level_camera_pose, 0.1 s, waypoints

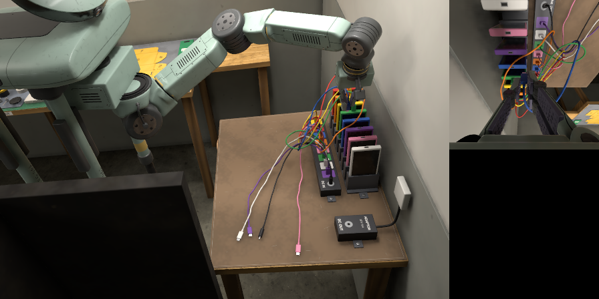R 255 655 889, 2 94 34, -100 1 5, 12. Base. Camera 1665, -10 66 75, 99 15 0
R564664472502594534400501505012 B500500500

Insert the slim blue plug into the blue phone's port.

R571672476503594534400501505000
